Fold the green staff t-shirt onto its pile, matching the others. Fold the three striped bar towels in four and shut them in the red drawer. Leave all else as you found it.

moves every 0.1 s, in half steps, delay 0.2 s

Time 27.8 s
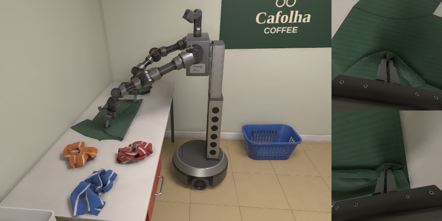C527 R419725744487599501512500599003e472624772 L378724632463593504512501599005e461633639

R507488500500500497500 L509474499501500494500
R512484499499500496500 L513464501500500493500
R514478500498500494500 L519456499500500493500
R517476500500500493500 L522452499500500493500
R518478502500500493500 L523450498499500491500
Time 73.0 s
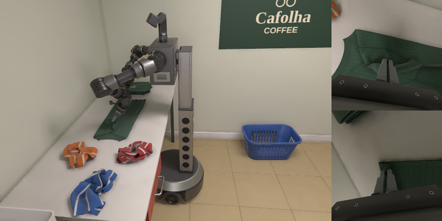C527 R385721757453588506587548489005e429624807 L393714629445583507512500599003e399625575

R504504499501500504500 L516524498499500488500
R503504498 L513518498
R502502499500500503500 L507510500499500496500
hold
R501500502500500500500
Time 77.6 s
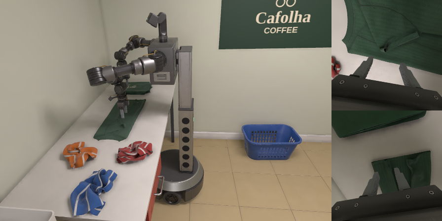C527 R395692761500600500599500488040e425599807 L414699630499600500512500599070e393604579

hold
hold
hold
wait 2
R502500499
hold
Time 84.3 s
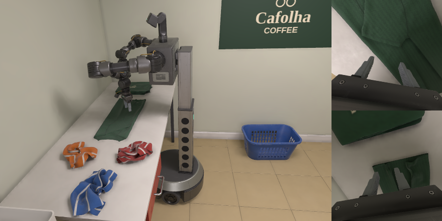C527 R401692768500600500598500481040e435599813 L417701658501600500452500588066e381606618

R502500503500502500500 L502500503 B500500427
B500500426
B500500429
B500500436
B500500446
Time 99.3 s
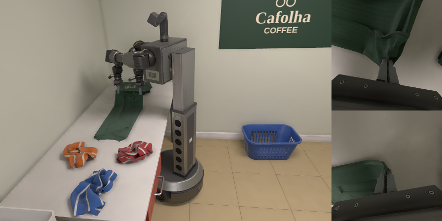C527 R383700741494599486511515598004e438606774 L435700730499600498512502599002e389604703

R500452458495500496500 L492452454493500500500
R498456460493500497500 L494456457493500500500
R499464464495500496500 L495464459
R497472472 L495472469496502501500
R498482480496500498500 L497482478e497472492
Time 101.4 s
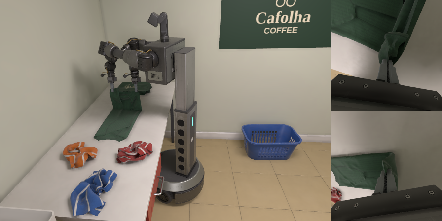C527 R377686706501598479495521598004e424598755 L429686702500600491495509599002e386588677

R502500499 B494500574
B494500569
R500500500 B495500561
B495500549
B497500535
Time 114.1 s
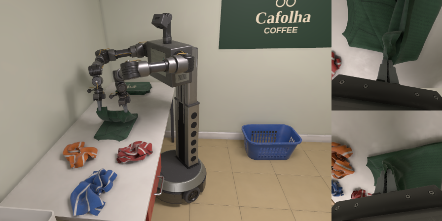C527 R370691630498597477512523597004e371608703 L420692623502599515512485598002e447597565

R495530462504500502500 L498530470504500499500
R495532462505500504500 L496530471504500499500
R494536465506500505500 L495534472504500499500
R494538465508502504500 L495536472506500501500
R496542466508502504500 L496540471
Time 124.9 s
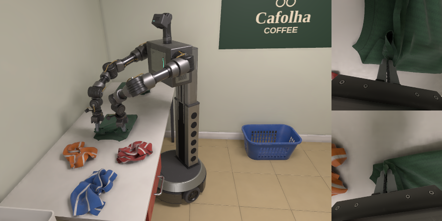C527 R368719607488599493511508599018e393624664 L416719605503598522511478597018e454616558

R501506504500500500535 L501506504477500502540
R501508504 L501508504477500502534
R501510504 L501512504480500502500
R502512503 L501516502485500503500
R501514502500500500494 L500518497491500501492
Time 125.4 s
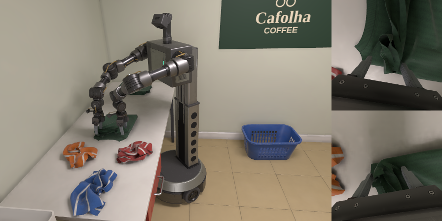C527 R369721608487599493511508599075e393625665 L416721606500600502512498599088e448614567

R499512496 L500514493
R500508490500500500490 L499508488500500500490
R500502486498500501492 L499504481500500500490
R500500483498500501490 L498502477500500500490
R497500482 L497500475500500500490
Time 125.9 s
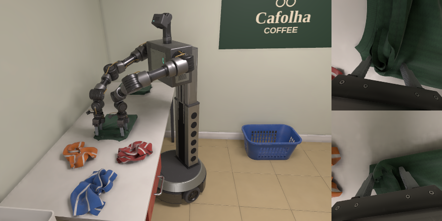C527 R368723607488599493511508599061e395627663 L416724604500600499512501599070e447616568

R498502480497500500492 L497500475500500500490
R497502478496498501500 L497500475500500500490
R498502480494498502494 L497500475500500500490
R499502481494500502500 L496500473500500500490
R499502481496500501495 L497502472500500500490
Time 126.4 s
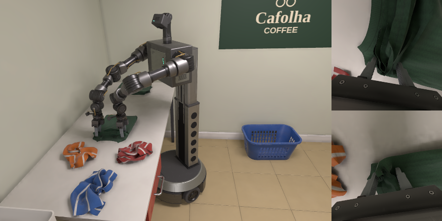C527 R368724602487599490510511599040e400628659 L415724598500600499512501599045e449615565

R498502480496500501500 L497502472
R498502477496500501500 L497502472
R495502476496500501500 L496500471
R497500475493498500500e528508480 L496500471
R498498477e516500488 L497498472
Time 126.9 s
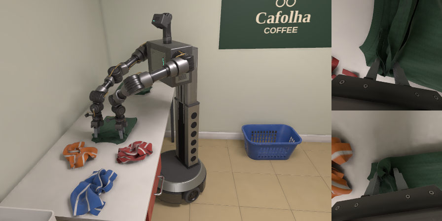C527 R367724597487598487510515598035e407630654 L414724591500600499512501599035e451615562

R496494481496500501505e509496491 L497494475498500501505
R498486484e505490494 L497484482
R497476490498500501510e485478506 L499474488500500500511
R500462500e454462525 L500458500
R499446513500500500506e433450543 L501446509500500500506
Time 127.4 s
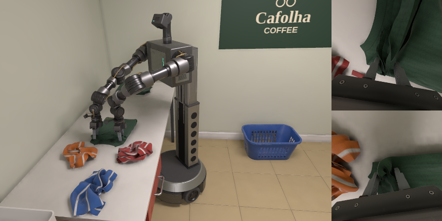C527 R367722592486598483510518598046e408629652 L414722585499600498512502599045e452612559

R501434522e426444548 L501438519502500499500
R503436528502500499504e440446543 L502438523502500499504e503464490
R504452527504500499500 L502452520e504476495
R504468519506502498500 L504468512503500500500e501482494
R503484510 L502486506
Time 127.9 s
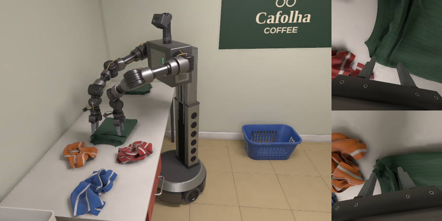C527 R367709596486598483510518598056e393616662 L414709589500600499512501599056e453604557

R501494504502500499500
hold
hold
L501498502
hold
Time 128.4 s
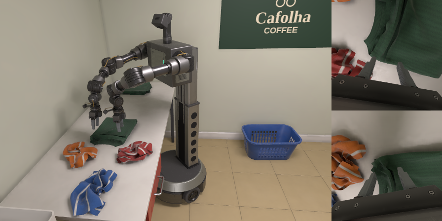C527 R367706598487598486510516598056e392614663 L414706590500600500512500599056e453602557

hold
B497500495
B490500482
B480501463
R503496508 L502496506 B473501447
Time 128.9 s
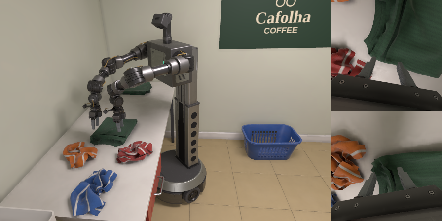C527 R367706601487598486512515598056e393614665 L414706592500600501514499599056e452602558

R503494510 L501496509 B468502439
L501496509 B470502443
B476501454
L500502493 B485500474
R497504490
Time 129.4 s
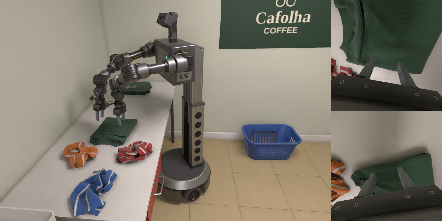C527 R368705636484598488529516594056e406614695 L413705619500600500532500595056e443602579

L497504490
hold
hold
R502498503
hold
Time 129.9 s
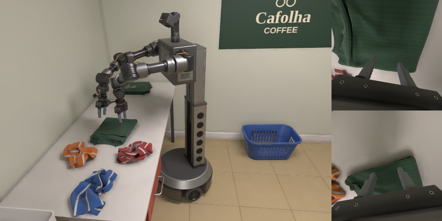C527 R369706639484598489532515594056e407614697 L413706621500600501534499594056e443602580

hold
hold
hold
hold
R504500509501500502500 L506500513499498506500
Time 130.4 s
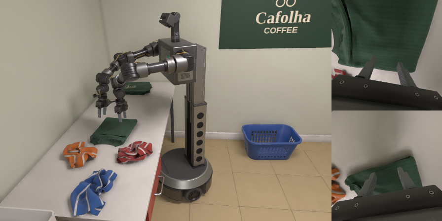C527 R369706640484598489532515594056e408615697 L413706621500600501534500594056e443602580

R509504516502498506500 L513504522499498508500
R513506525501496509500 L521508537498496514500
R518508532503496510497 L526510547498494518497
R519508538504496512500 L531510557498492521500
R521510539505494514500 L535510559497492524500
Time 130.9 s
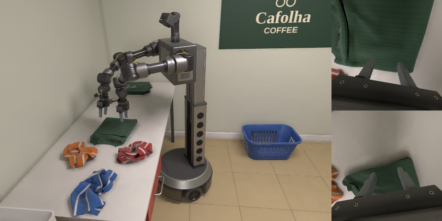C527 R372707644479597490529516594056e404614703 L417707628491600499531504595055e443604582

R521510539505494514500 L535510559497494524500
R522512538506494513500 L533510557497494524500
R521510537506496513500 L531510554498494521500
R518510532505496511500 L526508547498494518500
R513506525503498508500 L520506535498496514500
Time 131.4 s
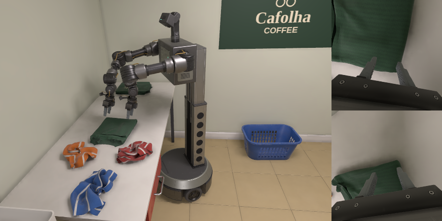C527 R376709653469595493523515596053e401615712 L424709641473596496525511596053e439609594

R510504517502498506500 L516504526498496511500
L508502514
hold
hold
hold
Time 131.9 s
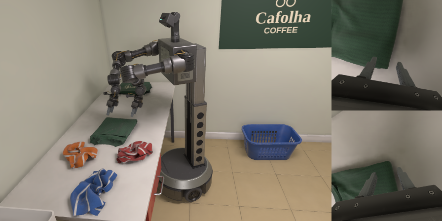C527 R379711658464593494521514597053e401615714 L428711648463593494520514597053e438612603

R500500500
R500502500500500500497 L502502499500500500497
R498506497503500500500 L501506494502500499500
R496514491506500498494 L499514488506500498500
R492522486510500497500 L498522480510500497497
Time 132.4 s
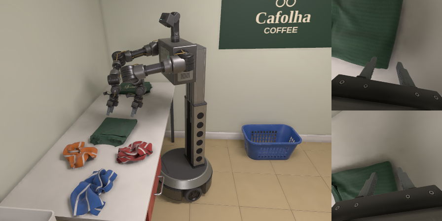C527 R379711657464593495521514597050e401616713 L428711648464593495520514597050e438613602

R490528483512500496497 L497528475513500498495
R490528480513498498500 L497530475513500498500e520520434
R492526481513500498500 L498528477512500496500
R494520487510500497500 L500520483510502497500
R494516492506500498500 L499516488
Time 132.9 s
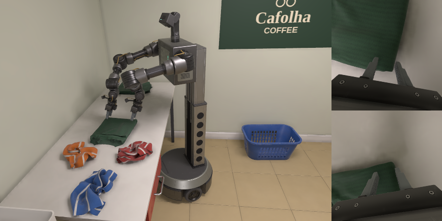C527 R376718653466594504521503598044e406620702 L427718642466594504520504598045e442617588

R497520495 L499520496504500499497
R500526500 L500526500502500499508
R500526503501500502497 L500526500
R500522500501500502508 L500520500
R502516499 L502516499
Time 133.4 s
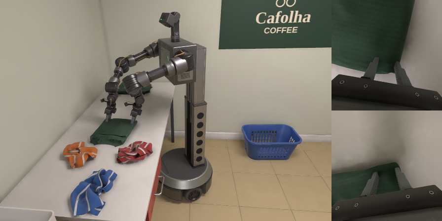C527 R375723652467594507521500598044e410624697 L427723641467594507521500598042e445622583

R500512500 L502514499
R500508500
hold
hold
hold
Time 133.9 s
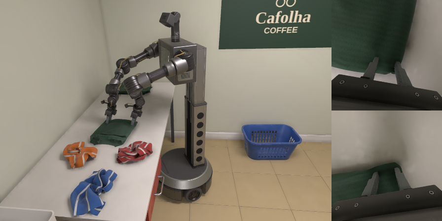C527 R376725652466594507521500598042e411626696 L427725641467594507521500598043e445624583

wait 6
R500506500499500498496 L500504500500500500495
R499506498 L499504498
R499506496500500500492 L499504496500500500490
R499504496
R499506496502500499496 L498504494502500499495
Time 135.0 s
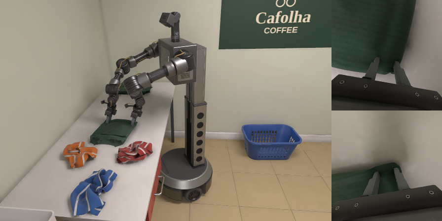C527 R376725652466594507521500598033e411626696 L427725640466594507521501598033e445624583

R498506494 L498504494
R498506494499500498494 L499504491500500500494
R498506494
R499506496500500500495 L497506492499500498495
R498504494 L497506492
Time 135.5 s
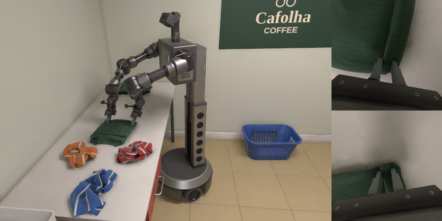C527 R375725650467594507521500598024e412627694 L427725639466594507521500598023e446624582

R498506494500500500494 L497504492500500500494
R498506494 L499504491
R498506494500500500495 L499506491500500500495
R498506494
R498506494499500498495 L497506492499500498495
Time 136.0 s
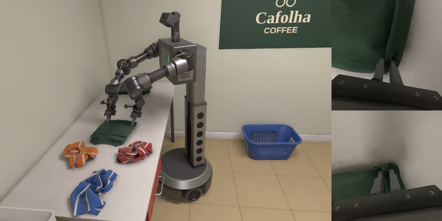C527 R375725649466594507521500598012e413627693 L427725638466594508521500598011e446624580

R498506494 L499506491
R498506494 L499506491
R499506496
hold
hold
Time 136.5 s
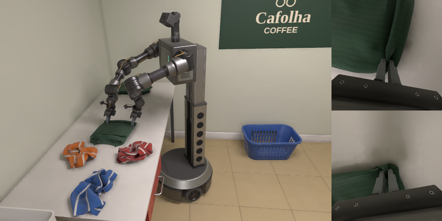C527 R375725648467594507521500598009e414627692 L426725637466594507521500598008e447623579

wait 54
R499496496 L498494494
R498482494 L499482491
R497466492 L499466491
R497452492 L500454493
R499442491 L499442491
R500438490 L499438491e493442493
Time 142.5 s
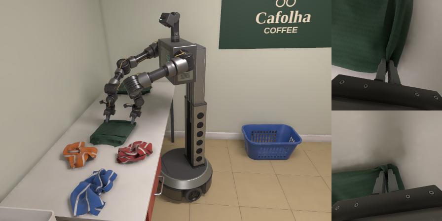C527 R374721647467594507521500598009e412623692 L426721636467594507521500598007e446619578

R496436488498500501500 L497436490497500500500
R496438488497500502500e488454501 L498438487496500501500
R496438488496502501500 L495438486494500502500
R496438488496502501500 L496438488494500502500
R496438488494502502500 L495438489493502500500
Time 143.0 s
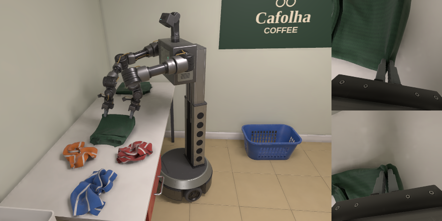C527 R374705644466594505521502598009e409612693 L426705633466594506521502598007e445604577

R495438489494500502500 L494438487493502500500
R494438492493500500500 L494438487493502500500
R495438493493502500500 L495438489494502502500
R496438498494504502500 L495438489494504502500
R497438500496506501500e497448507 L496438491494506502500e510438503
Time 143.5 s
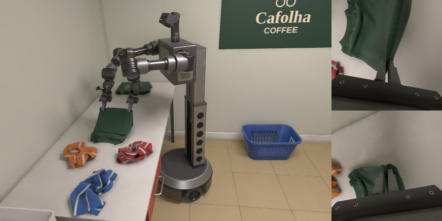C527 R373690641465594501522508597008e407602697 L424690629465594501523507597007e445589578

R495434503496508501500e500438507 L494436492496508501500e514434500
R496436505496508501500e501436509 L494436495496508501500e516440498
R499436508495508503500e501438512 L493436493494508502500e518444497
R497436510495508503500e502444513 L494436495494508502500
R498436511496510501500e506438515 L492436496494508502500
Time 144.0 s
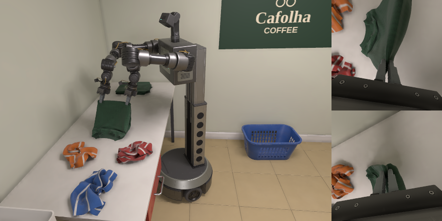C527 R372672642464593498528513595008e406588699 L422672627464593498529513595007e449574577

R498438511496510501500e508440514 L491438494496508501500
R498438511496510501500e511438512 L491438494496510501500
R498438511496510501500e512442513 L493438493496510501500
R498438514497512502500e514446512 L491438494496512501500
R499438516497514502500e517444507 L488438494497514502500
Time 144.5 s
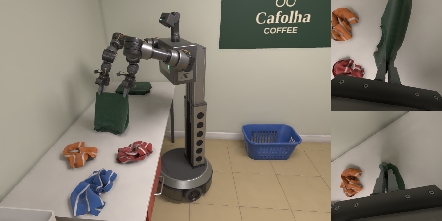C527 R371658644463593497535517592008e408573702 L421658626463593497535517592007e454562576

R498438518498516501500e519448506 L487438495498516501500
R498438518498516501500e523444505 L487438495498516501500
R500440517498516501500e523448505 L485440493498516501500
R500438520498516501500e521452509 L484440494498516501500
R501444522498514501500e516464508 L487446495498516501500
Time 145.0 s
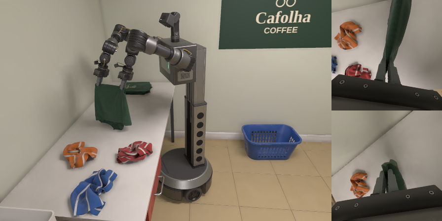C527 R371643648461592500546519587008e413559705 L417643624462592500546519587007e462553571

R500452520498514501500e517466510 L487452495498514501500
R499464516500510500500e518470504 L488462496498510501500
R500474510500508500500e516476501 L492474499498506501500
Re510486500 L497488500
L500496500500502500500
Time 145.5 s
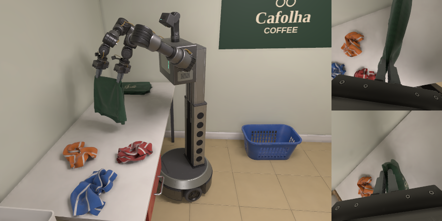C527 R370631653461592503555521581008e417551706 L414631623461592503555521581007e468548569

R501500502
L500500500
hold
hold
hold
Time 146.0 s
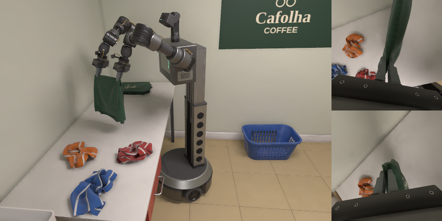C527 R371630653461592504556521580008e418550706 L414630623461592504556521580007e468548569

hold
hold
hold
hold
hold
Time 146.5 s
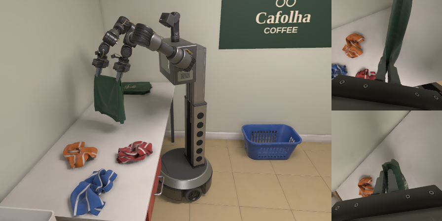C527 R371630653461592504556521580008e418550706 L414630623461592503556521580007e468548569

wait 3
R509498509 L507498507500502500500
R518496519500502500500 L515496514500504500500
R530494532500506500500 L526494526502506499500
R540494543500508497500e508472531 L533494533502506499500
R546494548500508497500e514462534 L539494538502508499500
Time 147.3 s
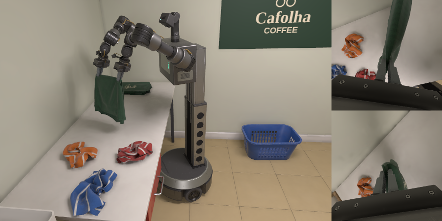C527 R374629656461592505557521579008e418548710 L416629625461592505558520579007e468547569

R549492551503508498500e514466537 L541494540502508499500
R552492552503508498500e508474539 L541492540502508499500
R552494552503510498500e506478540 L541492540502508499500
R550494553502510499500e512472538 L541494540502508499500
R550494553502510499500e523464533 L542494541502510496500
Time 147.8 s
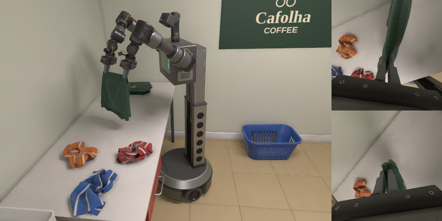C527 R386628669463592509563518576008e420541719 L426628635463592508563519575007e468543574

R552492552502508496500e526464533 L542494541502510496500
R552492552502508496500 L541492540502508499500
R552492552502508496500 L542494539502508499500
R550494553502510499500 L541492540502508499500
R550494553503510498500 L541494540503508498500
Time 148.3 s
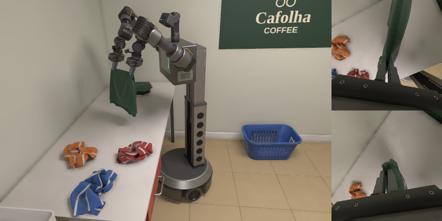C527 R400626683465593513569516570008e425534728 L437626646465593513569516570007e468539580

R550494550503508498500 L541494540503508498500
R547494545503508498500 L538494537502508499500
R541494540502506499500e516482526 L532494531502508499500e505480528
R530496532500506497500e514486520 L525496524502506499500e505484521
R521498522 L517498517e502492513
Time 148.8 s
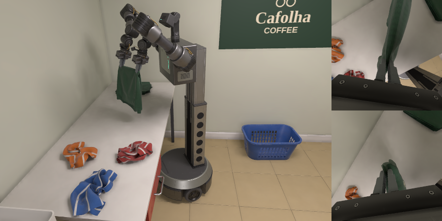C527 R410625694467593516573515566008e428530736 L445625654467593516573515566007e469535587

R510500510
L501498502
hold
L502498499500502500500
L502500499
